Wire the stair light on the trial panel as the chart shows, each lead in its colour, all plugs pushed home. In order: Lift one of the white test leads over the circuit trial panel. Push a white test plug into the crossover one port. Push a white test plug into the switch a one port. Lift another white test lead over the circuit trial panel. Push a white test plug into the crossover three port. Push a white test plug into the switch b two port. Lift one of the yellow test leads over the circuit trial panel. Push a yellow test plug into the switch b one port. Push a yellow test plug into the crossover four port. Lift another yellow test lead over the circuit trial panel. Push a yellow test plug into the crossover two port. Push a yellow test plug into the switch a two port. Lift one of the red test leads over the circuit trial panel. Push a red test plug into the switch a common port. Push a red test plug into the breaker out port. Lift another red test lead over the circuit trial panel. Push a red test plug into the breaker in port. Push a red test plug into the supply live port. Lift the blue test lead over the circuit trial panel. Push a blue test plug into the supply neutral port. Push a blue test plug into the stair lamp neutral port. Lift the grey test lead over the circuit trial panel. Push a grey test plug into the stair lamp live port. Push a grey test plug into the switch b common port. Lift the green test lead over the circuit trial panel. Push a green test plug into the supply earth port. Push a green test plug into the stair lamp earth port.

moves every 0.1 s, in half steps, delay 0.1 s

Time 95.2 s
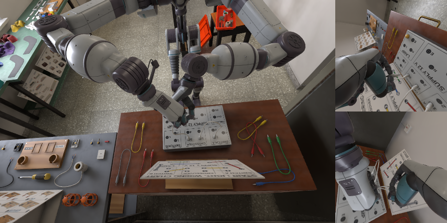C560 R482638311500600499578499437000t524549634i528565636m509556578e369581393 L492657319524570432597475508000t524457633i529433636m509446585e607636390

Lt500498499i499502499m500500501
Lt501500500i500499500m500500503
Lt501500500m500500502
Lt500501500i500499500
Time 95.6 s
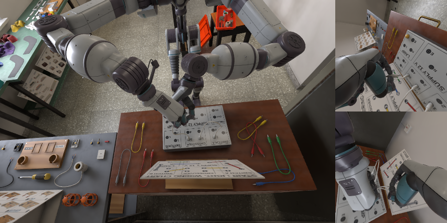C560 R482638311500600499578499437000t524549634i528565636m509556578e369581393 L492657319524570432597475508000t524458633i528432636m509446585e607636390

Lt500501500
Lt500503499i500497499
Lt500508501i499491499m500500502
Lt500510500i498487499m500500505
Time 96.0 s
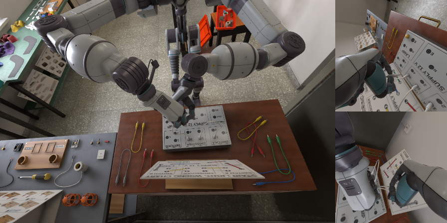C560 R482638311500600499578499437000t524549634i528565636m509556578e369581393 L492657319524570432597475508001t524460633i528430636m509446586e607636390

Lt500510501i498488500m500500505
Lt500509500i498489500m500500504
Lt499509503i498490500
Lt500505501m500499502
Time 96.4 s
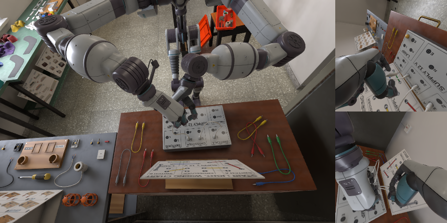C560 R482638311500600499578499437000t524549634i528565636m509556578e369581393 L492657319524570432597475508021t524472634i526415635m509446591e607636390

Lt500502499
Lt500499498
hold
hold
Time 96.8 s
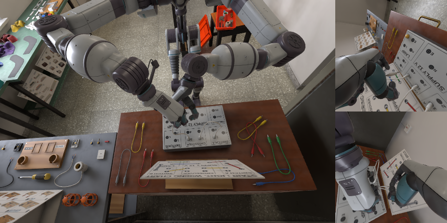C560 R482638311500600499578499437000t524549634i528565636m509556578e369581393 L492657319524570432597475508029t524476634i525408635m509445593e607636390

L500498500
L500498502
L496500514
L491500526
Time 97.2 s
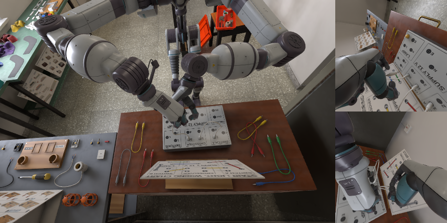C560 R482638311500600499578499437000t524549634i528565636m509556578e369581393 L492656319524570432597475508028t524476633i525408635m509445593e607636390

L497488536498500500500
L509474538498500502500
L519464536496500502500
L525460529496500504500
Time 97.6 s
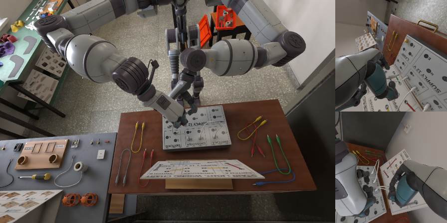C560 R482638311501600499578499437000t524549634i528565636m509556578e369581393 L492654325523569432597476509028t524476633i525408635m509445593e609636391

L524466519
L516476512
L508488506
hold
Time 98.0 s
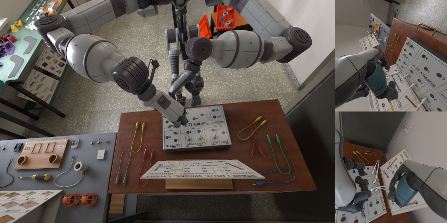C560 R483638311500600499578499437000t524549634i528565636m509556578e369581393 L496647330522568430597478509028t524476633i525408635m509445593e614634393

hold
hold
hold
hold
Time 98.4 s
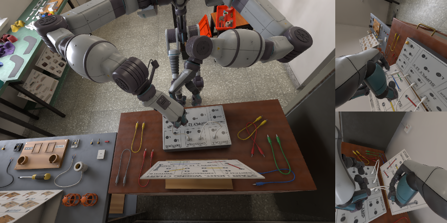C560 R482638311500600499578499437000t524549634i528565636m509556578e369581393 L496647330522568430597478509028t524476633i525408635m509445593e614634393

L504500496498512502500
L510500492498526502500
L516502492500534500500
L516500492500532500500
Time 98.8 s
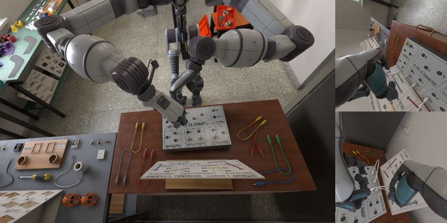C560 R482638311501600499578499437000t524549634i528565636m509556578e369581393 L497647330516568428598478501028t524476633i525408635m509445593e617633395

L510500494500520502500
hold
hold
hold
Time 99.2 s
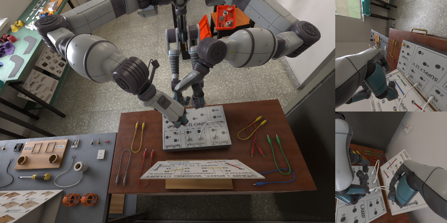C560 R483638311500600499578499437000t524549634i528565636m509556578e369581393 L498647329504568427597479486028t524476633i525408635m509445593e622632398

hold
L494510496500494500500t500499500i500502500
L484520490500486502500t500496500i500505500
L472530487500480504500
